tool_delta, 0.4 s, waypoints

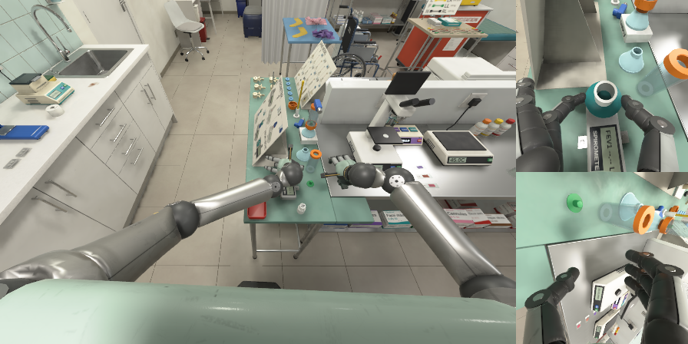R 333 620 458, 12 77 63, -19 -61 77, 69, tips 0 -44 145, 23 43 147, 0 43 147, -23 43 147. L 134 659 524, 11 68 72, 99 0 -15, 49, tips 0 36 145, 23 -96 134, 0 -30 146, -23 -96 134. Base. Camera 760, 0 81 59, 100 0 0

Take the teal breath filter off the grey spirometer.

R499500500504506489501t500500500i500500500m500500500r500500500 L505500496500500500485t500472492i500511507m500537484r500511507 B500500500
